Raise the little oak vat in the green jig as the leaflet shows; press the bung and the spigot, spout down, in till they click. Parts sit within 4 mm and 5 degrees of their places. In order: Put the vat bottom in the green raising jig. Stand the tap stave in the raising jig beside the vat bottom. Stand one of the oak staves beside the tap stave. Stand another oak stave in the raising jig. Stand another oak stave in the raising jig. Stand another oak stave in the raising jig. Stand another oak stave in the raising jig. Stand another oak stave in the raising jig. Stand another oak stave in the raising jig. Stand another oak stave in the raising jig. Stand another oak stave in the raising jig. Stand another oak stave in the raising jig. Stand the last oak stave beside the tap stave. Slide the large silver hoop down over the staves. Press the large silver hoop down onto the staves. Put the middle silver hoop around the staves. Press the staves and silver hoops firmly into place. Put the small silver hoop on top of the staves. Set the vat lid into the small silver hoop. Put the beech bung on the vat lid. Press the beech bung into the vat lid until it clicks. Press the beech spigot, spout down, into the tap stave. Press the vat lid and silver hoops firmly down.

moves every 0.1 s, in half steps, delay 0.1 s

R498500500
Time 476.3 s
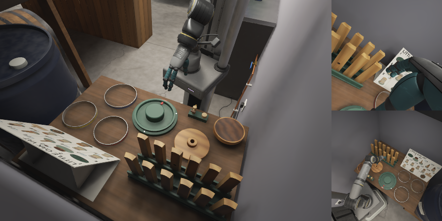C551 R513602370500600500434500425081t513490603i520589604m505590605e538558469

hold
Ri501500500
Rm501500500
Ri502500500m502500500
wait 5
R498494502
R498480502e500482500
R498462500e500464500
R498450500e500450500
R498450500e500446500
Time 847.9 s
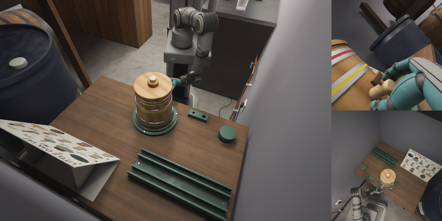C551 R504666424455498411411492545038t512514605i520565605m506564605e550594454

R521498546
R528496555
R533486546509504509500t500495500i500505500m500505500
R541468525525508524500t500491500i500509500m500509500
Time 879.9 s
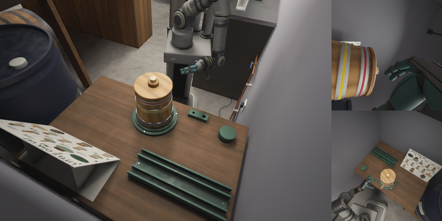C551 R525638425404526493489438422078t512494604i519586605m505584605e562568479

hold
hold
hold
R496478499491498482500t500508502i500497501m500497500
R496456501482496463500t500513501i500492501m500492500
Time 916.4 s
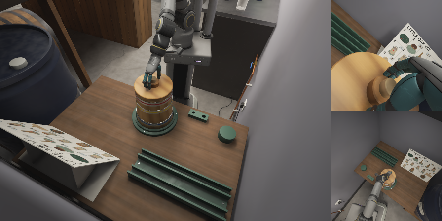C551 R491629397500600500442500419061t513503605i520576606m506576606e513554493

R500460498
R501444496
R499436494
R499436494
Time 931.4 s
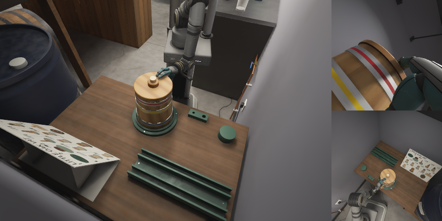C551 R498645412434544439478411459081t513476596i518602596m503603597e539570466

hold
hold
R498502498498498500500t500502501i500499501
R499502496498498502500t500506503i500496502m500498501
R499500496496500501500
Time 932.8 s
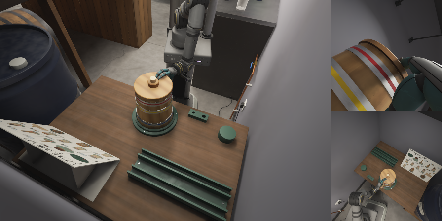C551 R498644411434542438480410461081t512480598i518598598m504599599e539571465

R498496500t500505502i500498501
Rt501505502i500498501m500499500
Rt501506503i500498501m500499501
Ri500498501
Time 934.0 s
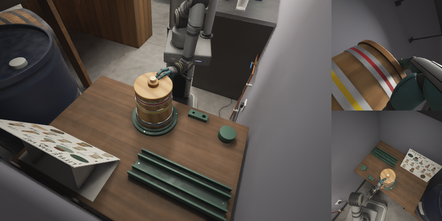C551 R498644411434542438480411460081t512482599i518596600m504597601e539570465

R501500506i500501499m500501500
R499502504t502495497i500505497m500505497
R498506500t499496497i500505497
R495508495
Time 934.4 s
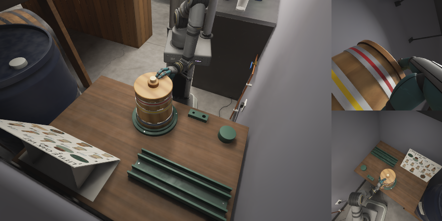C551 R499644412434542438480410460081t513480599i518598599m504599600e539570465

R493508493502500498500t499500499i500499500m500499500
R493506493500500500500t501502501m500498501
R495504495498500500500i500498501
R497504495496500501500
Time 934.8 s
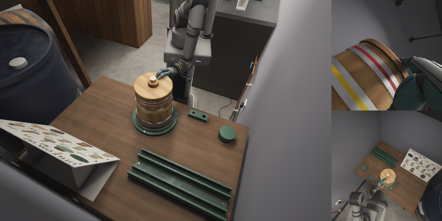C551 R498645411434543438480411460081t512478596i518600597m503601598e539571464

hold
Ri500498501
hold
Ri501497502
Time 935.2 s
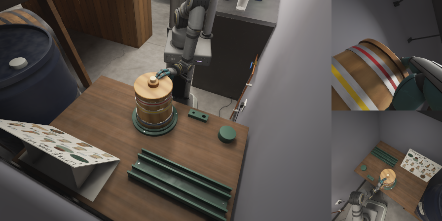C551 R498645411434541437480410462081t513479597i517600597m503600599e539572463

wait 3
Rt500503502i500499501m500497502
Rt500505502i500499500m500495503
Rt500505502i500499500m500495503
R496502497t500503502i500496502m500499500
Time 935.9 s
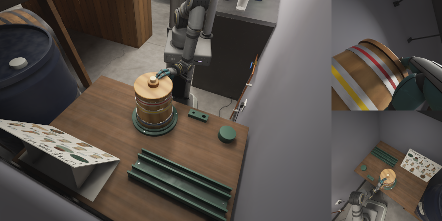C551 R498645411434541437480410462081t513480598i518600597m503598601e539572463

Rt500505502i500494503m500498500
R496502497500500500500
Ri500496502
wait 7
R498502500t501505502
hold
R498500500
R498500498502500500500t500505502
hold
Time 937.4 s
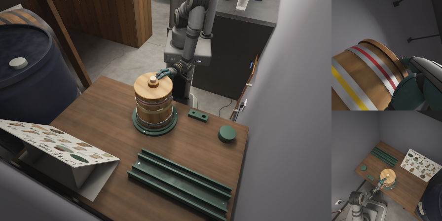C551 R498645411434541437480410462081t513481598i518598598m503598600e539572464

hold
R498500500i500497501
R498498500
hold
R498498500502500498500
hold
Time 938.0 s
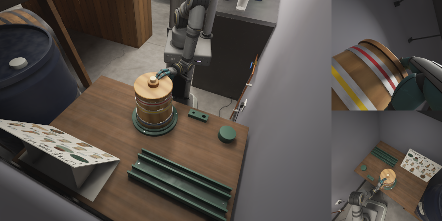C551 R498645411434541437480410461081t513481598i518598598m503597600e539572464

Ri500498501
R498498498
Rt500505502
hold
Ri500498501
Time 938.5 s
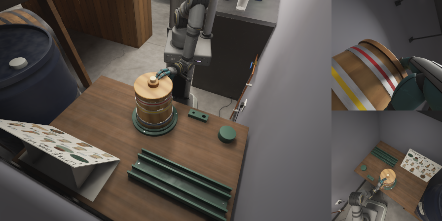C551 R498644411434542438480410461081t513481598i518598599m503597601e539571465

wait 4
R498498500
R500498502t500502501i500499500
R501498504t500499500i500501500m500501500
R503500507t500499500i500501500m500501500
R507500509
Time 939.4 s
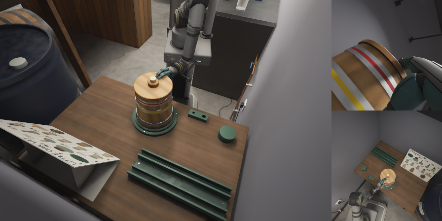C551 R498644412434542438480410461081t513482599i518597599m503597601e539571465

R516492513t500497498i500502498m500504497
R526484516i500502499
R534480518t497498498i500502499
R540478518t500499498
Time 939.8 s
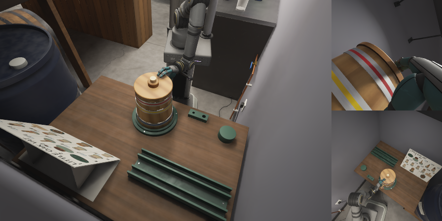C551 R501643413434542438480410461081t513479597i518599598m503600599e540569466

R549476522t501499499i500501499
R561476524
R571474527
R575474528
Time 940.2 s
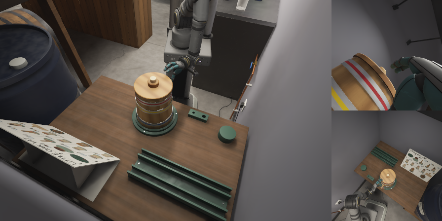C551 R510639418434542438480410461081t513478596i518601597m503601598e543565472

R571476527
R563480524
R542486517
hold
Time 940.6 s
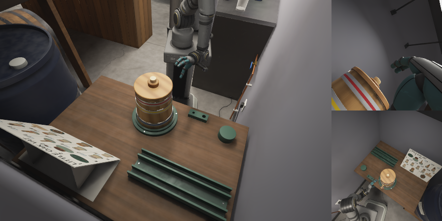C551 R522635422434542438480410461081t513477596i518601597m503601598e547562477

hold
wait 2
Ri500499501
Rt500503502i501497503m500499501
Rt500506505i501493506m501495504
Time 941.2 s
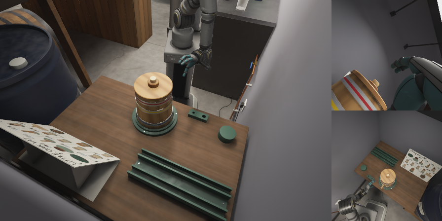C551 R524634423434542438480410461081t513477596i518601597m503601598e547562477

Rt500510506i502490506m502491506
Rt501510505i501490505m502490506
Rt501507503i501494503
Rt500503502
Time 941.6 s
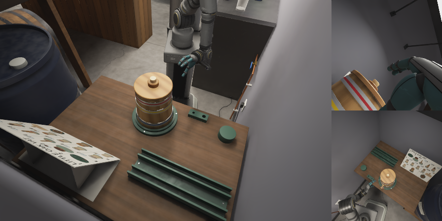C551 R524635423434542438480410461081t513486602i520592603m505594603e547562477

hold
hold
R506516475499514496500t500511501i500494501m500494500
R514534452496528489500t500514501i500489501m500488500
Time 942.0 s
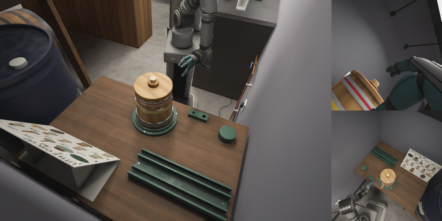C551 R524635423434542438480410461081t513489603i520589604m505590605e547562477

R520552426495544483500t500514501i500488501m500487500
R522560414493550481500t499513500i500488500m500488500
R513564407493554481500t500513500i500489500m500488500
R501566407495552483500t500512500i500489500m500488500
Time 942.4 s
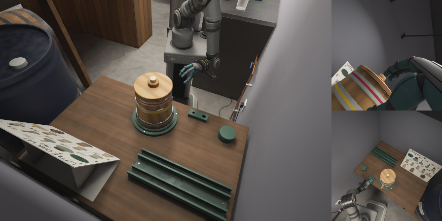C551 R526642413426546451466411469059t513505605i520576606m505577605e550570468

R482566408496548489500t500511500i500489500m500488500e517608442
R469564412497544493500t500510500i500488500m500488500
R462558421498538498500t500503500i500494500m500494500
R464548434500530500500t501509498i500495499m500495499
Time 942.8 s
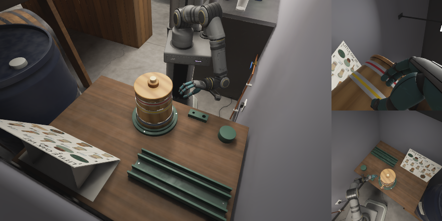C551 R525653399418550473453413484031t513518605i520562606m505562605e553588458

R472532457500518500500t500501500i500497500m500498500
Rt500503500i500496500m500496500
Rt500508498i499495499m500496499
Rt502523492i499488496m499488496
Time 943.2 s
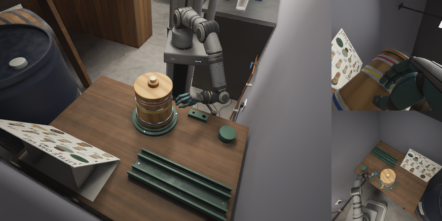C551 R520659390415550485451413491022t513523604i520556605m505557605e552602453

Rt500501500i500498500m500499500
Rt501507498i500495499m500496499
R494502499t499487504i501506502m501505502
R488508502
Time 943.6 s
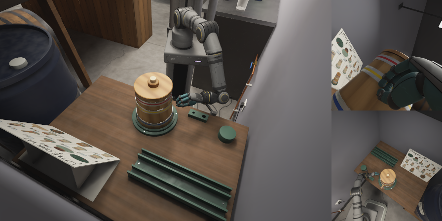C551 R520659390415550485451413491005t514533602i519550604m505551604e552602453

R481512503m500504502
R481510503
R481506503
R483502503
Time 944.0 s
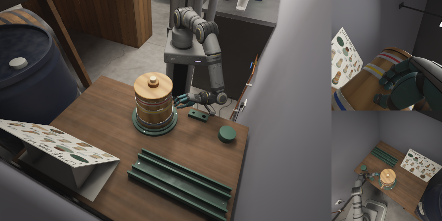C551 R518661390415550485451413491018t513524604i520554605m505555605e551603452

R488498502
R489496502
R492494501
R492492501
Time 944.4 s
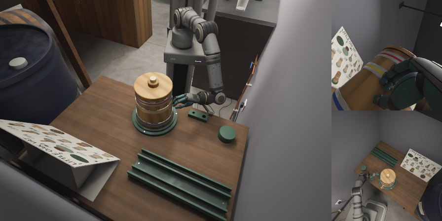C551 R516661391415550485451413491018t513524604i520554605m505552605e550602452

R492490501m500504501
R492490501
R494490501m500506502
R494490501m500507502
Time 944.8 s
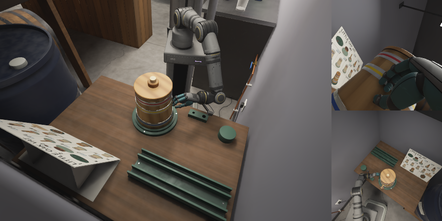C551 R516660391415550485451413491017t513524604i520554605m505550604e550601453

R494490501m500508503
Rm500509503
Rm500510503
Rm500511503
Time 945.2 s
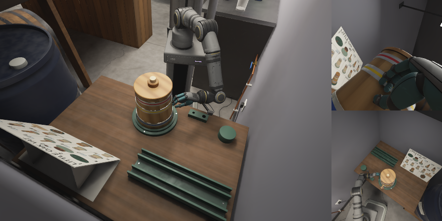C551 R516659391415550485451413491016t513524604i520554605m505550604e550600453

Rm500512504
Rm501513504
Rm501514504
R492494501m501515504
R492490501
R492488501m500516504
R492488501
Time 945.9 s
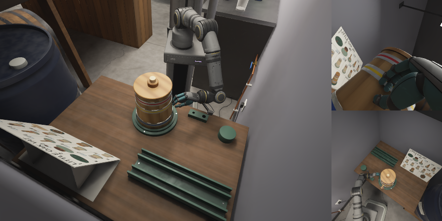C551 R516659391415550485451414491017t513524604i520554605m505551604e550600453

Rm500517504
R494490501m501518504
hold
Rm501518504
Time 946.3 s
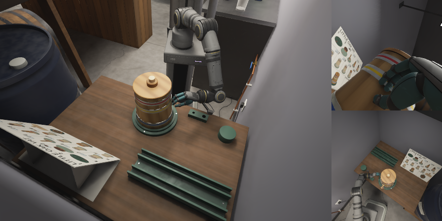C551 R516658391415550485450414491017t513524604i520554605m505552604e550599453

Rm501518504
R494494501
hold
hold
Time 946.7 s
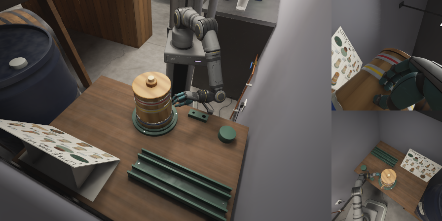C551 R516658391415550485450414491019t513524604i520554605m505554605e550599453

R496496501
R496496499m501517504
R496498499
R496498499
R496498499
R496498499
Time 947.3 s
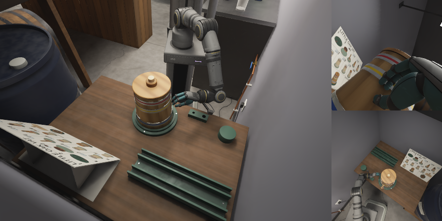C551 R516658391415550485450414491019t513524604i520554605m505555606e550600453

R496498499m500516503
R498498500
R498498500m500515502
R498498500
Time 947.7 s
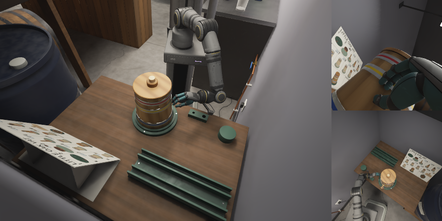C551 R516659391415550485450414491019t513524604i520554605m505556606e550600453

R500498500m501514502
R504496501m501513502
R506496499m501512502
R510494500m501511502
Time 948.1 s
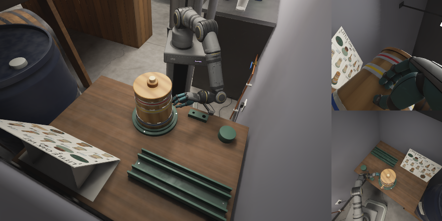C551 R517660391415550485450414491020t513524604i520554605m505558606e550601453

R520490499m501510502
R529484498m501508502
R522490500m501500500
Rm499490498
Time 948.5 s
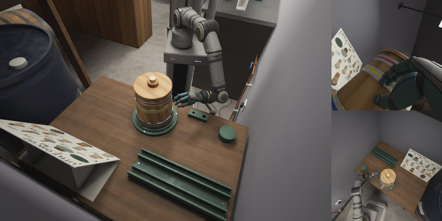C551 R520658391415550485451413492025t513524604i520554605m506567608e552601453

Rm499489497
hold
Rm500496499
hold
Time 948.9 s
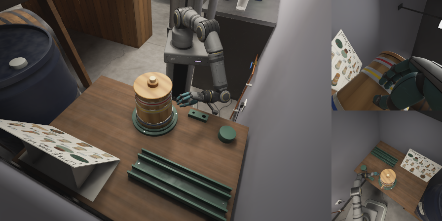C551 R521658391415550485451413491020t513523604i520554605m505556605e552601453

hold
hold
R498498502
hold
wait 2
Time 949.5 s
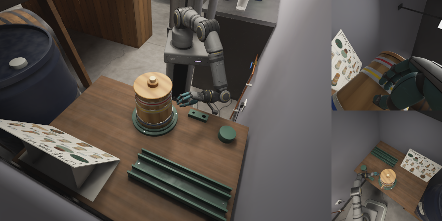C551 R521658391415550485451413491019t513523604i520554605m506555605e552601453

R502486523500490500500
R505472545500478500500
R507458570500466500500
R501452583500458500500
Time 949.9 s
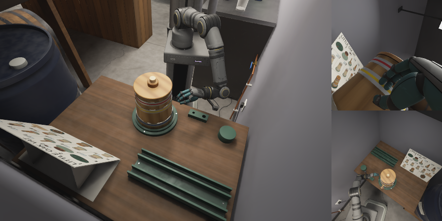C551 R522655395416550478452413488019t513523604i520554605m506555605e552596455

R484456589500456500500
R464466587500456500500
R445476580500458498500
R434484572500460500500
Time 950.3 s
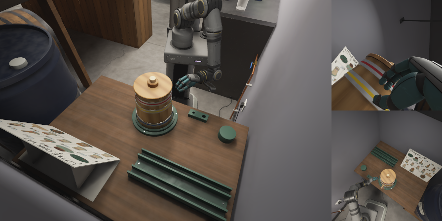C551 R520648408424550458457413476019t513523604i520554605m506555605e551578463

R433488564500464500500
R441492555502468500500
R460496536
R479498519500490498500
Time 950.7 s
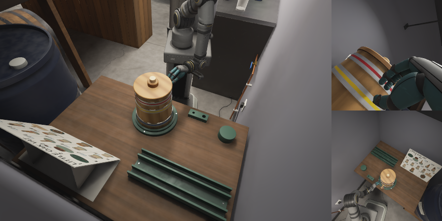C551 R510646418435550443463413467019t513523604i520554605m506555605e546569468

hold
hold
hold
R493508493
R490516488
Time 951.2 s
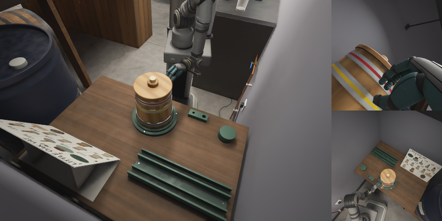C551 R508646419437550441463414466019t513523604i520554605m506555605e545568469

R486516486
R488512486
R488506488
R489502490
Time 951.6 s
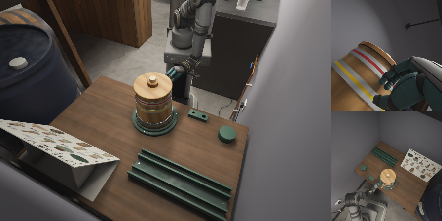C551 R507649418437550441463414466019t513523604i520554605m506555605e545570467

R491498492
R495494495
R495492495
R496492497i500503501
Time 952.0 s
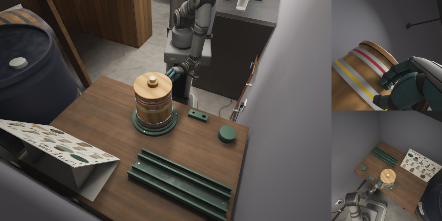C551 R506648416437550441463414466017t513523604i520552605m506554605e545570467

R496490497
R496490497i500505501
R496490497m500502500
R496490497i501507502m500503501
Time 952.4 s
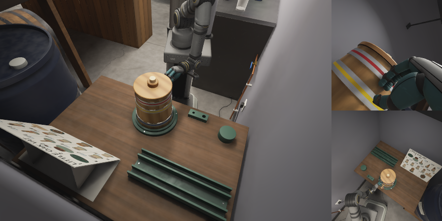C551 R505647416437551441463414466016t513524604i519551604m505553605e544569467

R496490497i501508502m500504501
Ri501509502
Ri502510502m500505502
Ri502511502
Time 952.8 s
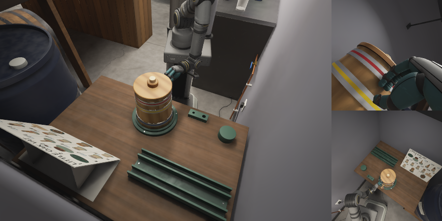C551 R505647416437551441463414466016t513524604i519550604m505553604e544569468

Ri502512502m500505502
Ri502512502
Ri502512502
R496494497i502513502
R496492497m500504501
Ri502513502
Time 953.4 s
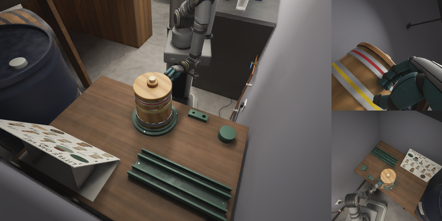C551 R505647416437551441463414466018t513524604i520552605m505555605e544568468

R496492497i502513502
R496492497i502513502
Ri502513502m500503501
Ri502514502
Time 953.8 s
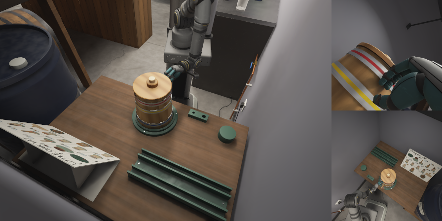C551 R505646416437551441463414466019t513524604i520553605m505556605e544568469

hold
Rm500501501
hold
R498496498
hold
R500498500m501500500
hold
R500498500
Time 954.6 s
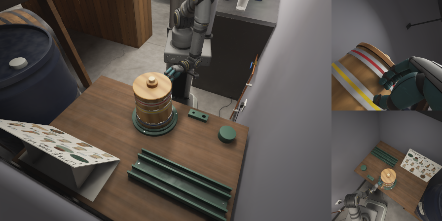C551 R505646416437551441463414466019t513524604i520554605m505556606e544568469

R500498500
R500500500m500499500
R500500500i502513501
R500500500m499499499
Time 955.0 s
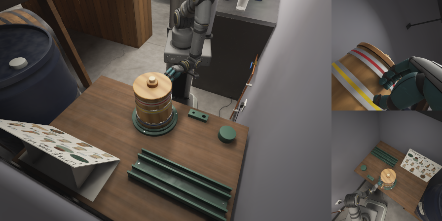C551 R506647416437551441463414466020t513524604i520555606m506556606e544569468

R500498500
R502498502
R503498505i502510501
R507498507
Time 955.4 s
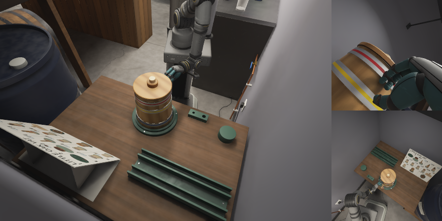C551 R506647417437551441463414466020t513524604i520557606m505555605e544569468

R511496510i501508501
R520494515
R529492521i500502500
R538490526i499494499
